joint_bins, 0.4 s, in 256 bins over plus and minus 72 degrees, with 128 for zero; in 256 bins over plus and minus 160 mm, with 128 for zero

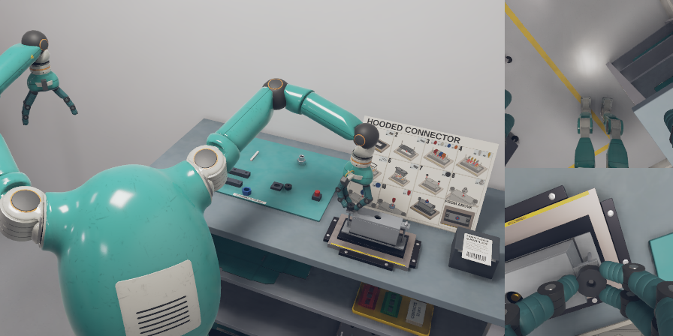R joints 129 84 84 100 68 81 0, -77 -642 122, 1 1 -100, 93 38 1, 16, tips 0 -17 145, 12 17 146, -12 16 146. L joints 129 45 -75 64 -72 108 -40, 552 98 274, 0 0 -100, 0 -100 0, 126, tips 0 75 145, 12 -74 147, -12 -74 147. Torso joints 435. Base. Camera -999 208 1031, 73 -40 -55, -46 -89 4

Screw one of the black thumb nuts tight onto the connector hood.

119 129 132 129 132 132 209 3 128 128 128 128 128 128 128 128 128 128 128 128 128 128 128 128 255 128 128 128 128 128 128 128 128 128 128 128 128 128
